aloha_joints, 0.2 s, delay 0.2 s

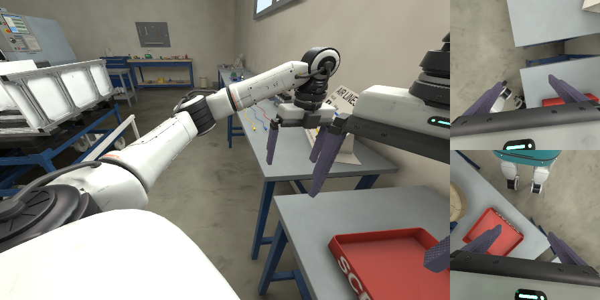R joints 122 5 -88 84 -58 97 -98, 370 45 263, 0 0 -100, 0 100 0, 128. L joints 91 35 -68 75 -95 112 -86, 541 239 173, 0 0 -100, 81 -59 0, 128. Torso joints 331. Base. Head 50 34. Camera 127 68 469, 54 64 -55, 76 -65 0
[1.595, 0.604, -1.187, 1.313, -1.654, 1.963, -1.502, 1.00, 2.134, 0.083, -1.532, 1.467, -1.017, 1.700, -1.709, 1.00, 0.331, 0.000, 0.000, 0.000, 0.867, 0.586]

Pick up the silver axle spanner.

[1.595, 0.606, -1.186, 1.318, -1.655, 1.961, -1.500, 1.00, 2.135, 0.083, -1.532, 1.468, -1.017, 1.700, -1.708, 1.00, 0.331, 0.031, -0.004, -0.216, 0.867, 0.586]
